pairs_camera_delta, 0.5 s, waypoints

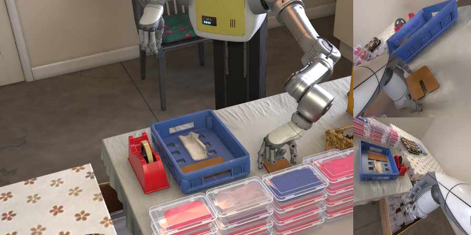R -73 -242 1855, 7 84 54, -43 51 -75, 17, tips 16 34 134, 25 67 135, 6 67 136, -11 68 132. L 306 136 1634, 6 84 54, 97 -17 17, 59, tips 10 1 134, 16 -102 136, 7 -47 80, -11 -44 71. Camera 1030, -7 -84 -54

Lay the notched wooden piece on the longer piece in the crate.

R: position x=+0 y=+0 z=+0 grip=+1 thumb thumb_x=+0 thumb_y=+0 thumb_z=+0 | L: position x=+0 y=+2 z=+2 rotation rx=+0.1 ry=+0.4 rz=+0.3 grip=-9 thumb thumb_x=+1 thumb_y=-6 thumb_z=+0 index index_x=+0 index_y=+8 index_z=+0 middle middle_x=+0 middle_y=+0 middle_z=+0 ring ring_x=+0 ring_y=+0 ring_z=+0
